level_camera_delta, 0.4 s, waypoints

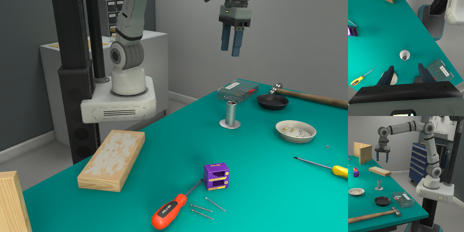R 167 212 924, -6 100 -1, -26 0 96, 66. Camera 457, 0 42 91, 100 0 0

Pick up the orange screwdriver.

R448540366495471511500
